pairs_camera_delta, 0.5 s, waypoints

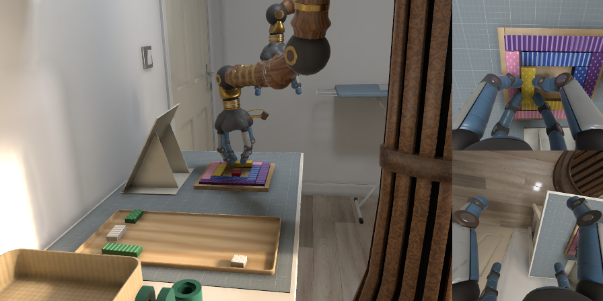R 205 -253 1651, 4 96 29, -74 22 -63, 195, tips 0 -110 179, 109 0 179, 0 109 179, -109 0 179. L 42 27 1431, 13 96 26, 56 14 -82, 34, tips 0 27 178, 27 -1 178, 2 -26 179, -27 2 179. Base. Camera 490, -4 -96 -29

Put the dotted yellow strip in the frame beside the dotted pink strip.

R: position x=+0 y=+0 z=+0 rotation rx=+0.1 ry=+0.0 rz=+0.0 thumb thumb_x=+0 thumb_y=+0 thumb_z=+0 middle middle_x=+0 middle_y=+0 middle_z=+0 | L: position x=+2 y=+7 z=+7 rotation rx=+0.6 ry=-1.1 rz=+3.5 grip=-14 thumb thumb_x=+0 thumb_y=-1 thumb_z=-1 index index_x=-3 index_y=+1 index_z=-1 middle middle_x=-2 middle_y=+5 middle_z=-2 ring ring_x=+5 ring_y=-2 ring_z=-2 | base forward=+0 left=+0 turn_left=+0.0
